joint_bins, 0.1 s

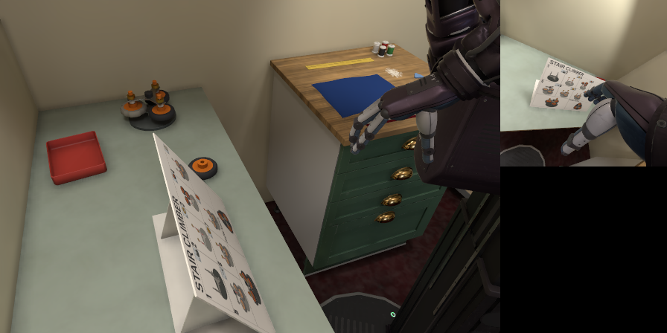R joints 153 -12 -83 114 114 -81 125, 216 169 429, 0 0 -100, 100 0 0, 81, tips 13 -10 103, 18 89 104, 3 90 105, -11 90 102, -24 88 86. Torso joints 752. Base. Camera 326 614 746, 16 -74 -65, -97 -23 2

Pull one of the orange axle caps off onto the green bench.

128 128 128 129 128 128 128 255 128 128 128 128 128 128 128 128 128 128 128 128 128 128 128 128 134 126 129
